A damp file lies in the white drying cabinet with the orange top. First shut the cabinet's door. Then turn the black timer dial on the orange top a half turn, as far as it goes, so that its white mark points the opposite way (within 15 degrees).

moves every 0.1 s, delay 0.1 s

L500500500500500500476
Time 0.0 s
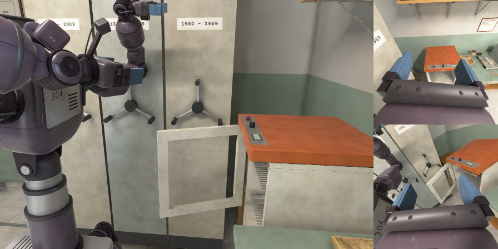C517 R460516415552508585583520448094e382489312 L476464543599507487485522403094e431532598

L501500498497501501500
L503501495494502501500
L505502491489503503500
L507504488485504504500
L507505488483504505500
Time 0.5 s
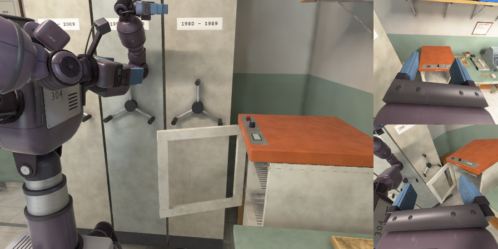C517 R460516415552508585583520448094e382489312 L477464540598508483482510402070e432532597

L507508489482504506500
L506510490482503507500
L506512491483503507500
L506514493483503508500
L506517495483502509500
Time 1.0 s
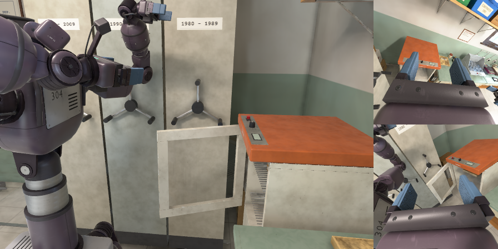C517 R460516415552508585583520448094e382489312 L480469535596512474477480405070e438536594

L505520497484501509500
L504524498484501510500
L503527500484501511500e506527492
L502531501485500511500e504530491
L502535503486499512500
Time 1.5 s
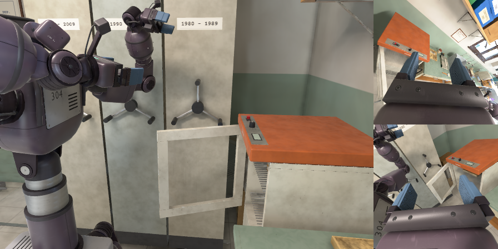C517 R460516415552508585583520448094e382489312 L482480533593519467481449416070e442547591

L501539504486498513500
L499543506487498513500e481534501
L499546508487498514500e472535505
L498550510488497514500
L497553511489496515500
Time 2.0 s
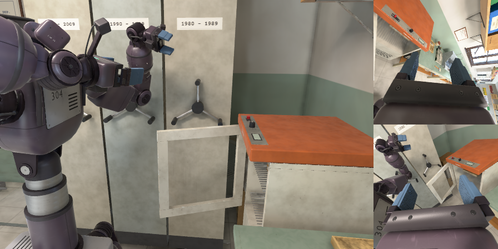C517 R460516415552508585583520448094e382489312 L482503536587532463499425434070e435565589

L497555511490496515500
L497555511490496515500e461537497
L496555512491495514500e453532501
L494555513492495514500
L495555513493495514500
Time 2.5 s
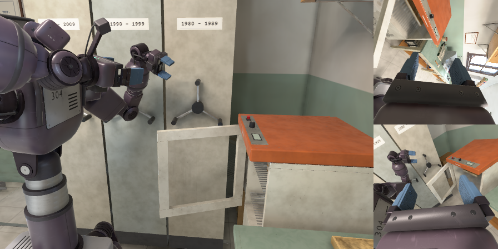C517 R460516415552508585583520448094e382489312 L481529542581545462522418448070e417586587

L496555512493494515500
L495556513494493515500
L493556513495493515500
L493555513496493515500
L494555512497493515500
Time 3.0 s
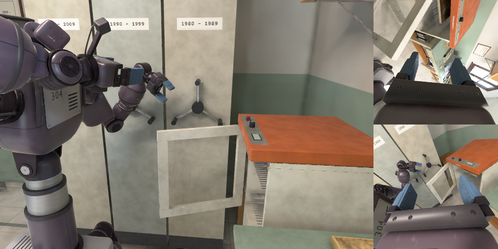C517 R460516415552508585583520448094e382489312 L477561549570562465551422463070e397600580

L494555513498492516500
L494555513499492517500
L494552512500491517500e481506493
L495548510502491517500e487504495
L495543508504491516500e492500500
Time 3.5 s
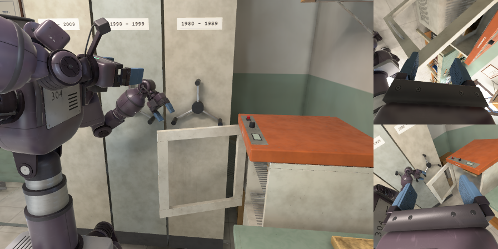C517 R460516415552508585583520448094e382489312 L474589555554580472576440474070e383606575

L496539507506492516500e493488513
L496534506507493514500e495484517
L498527505507494511500e499488512
L498522503505496508500e500497503
L500517501
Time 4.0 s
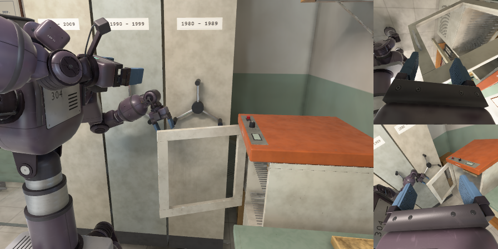C517 R460516415552508585583520448094e382489312 L472607558535593487591463480070e379602579

L500512500
hold
hold
hold
hold
L503500488
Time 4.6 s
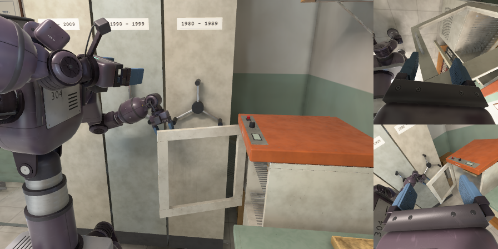C517 R460516415552508585583520448094e382489312 L472611558534593488591465480070e378603579

L506500475
L509500460500501500500
L511500450500502499500e526502499
L513501444499504498500e529502497
L514501445499505497500
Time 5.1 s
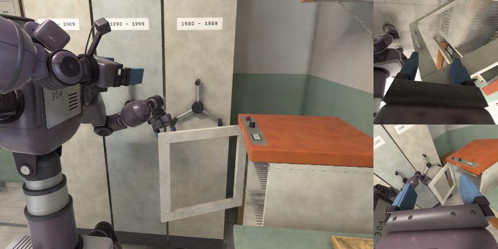C517 R460516415552508585583520448094e382489312 L476611541534593488591464478070e386605577

L516501446498506497500
L518501446498507496500
L521501447498508495500
L523502448498509494500
L526502451498509494500
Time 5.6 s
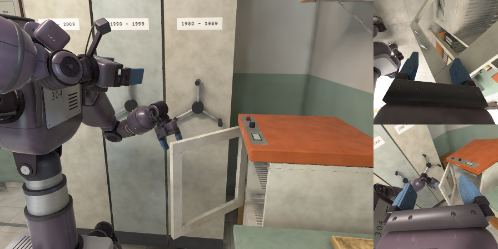C517 R460516415552508585583520448094e382489312 L486612513539590481585457469070e403610568

L529502452498509494500
L533502454498509494500
L536502455498509493500
L539502459498509493500
L540502461499509493500
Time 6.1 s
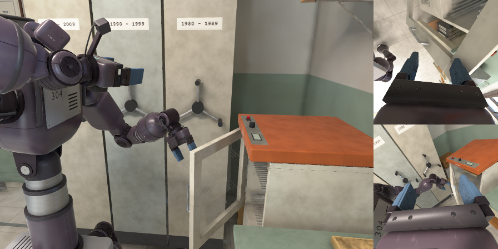C517 R460516415552508585583520448094e382489312 L502613488545585471573447457070e421612554

L542506465499508493500
L544512468499507494500
L544521473499506495500
L543527478499505495500
L542531483499504496500
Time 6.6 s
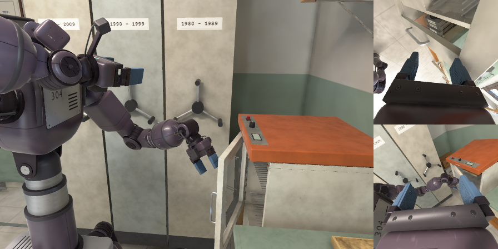C517 R460516415552508585583520448094e382489312 L524619472549580464561440449070e436609541

L541531485499503496500
L539528488
L535524491499501499500
L531518493
L526514495
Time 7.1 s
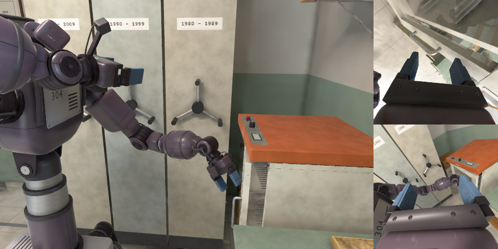C517 R460516415552508585583520448094e382489312 L544633464550577461556437446070e447605530

L521509497
L517506498
L513503499
L509502499
hold
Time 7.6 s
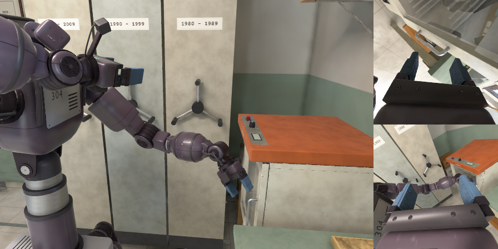C517 R460516415552508585583520448094e382489312 L554637463551577461556437446070e454600523

hold
L500500501
hold
hold
hold
L489496502
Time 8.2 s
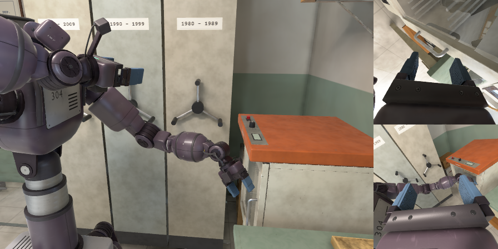C517 R460516415552508585583520448094e382489312 L554637463551577461556436447070e455599522

L478490505
L470479511
L469468516
L472460521502501501500
L479456524503503502500
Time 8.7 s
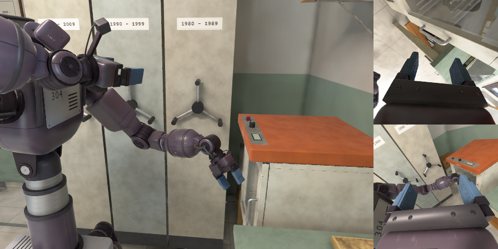C517 R460516415552508585583520448094e382489312 L543629466551577461556436447070e447604531

L487453525504505503500
L493453526505506504500
L499452527506506505500
L504452528507507506500
L509453529509508507500
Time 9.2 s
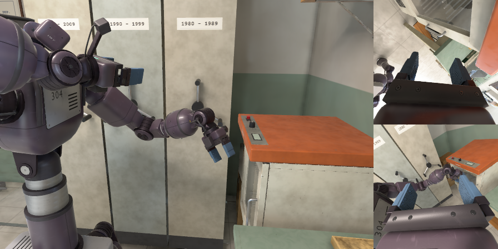C517 R460516415552507585583520448094e382489312 L537608478545582464555443439070e450596544

L513455530510509507500e527462509
L517458530510510508500e528459504
L521461529510511509500e529456500
L526464528511511509500
L528470526512511509500
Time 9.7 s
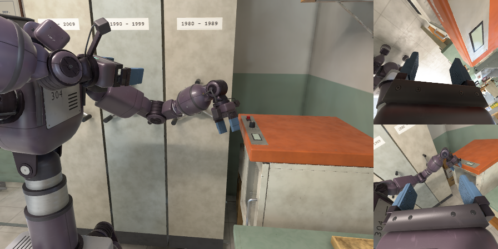C517 R460516415552507585583520448094e382489312 L544583495527593474550463421070e464576549

L530476524512511508500
L531482522512511508500
L530490519511510508500
L528496514509509507500
L525505510508508506500
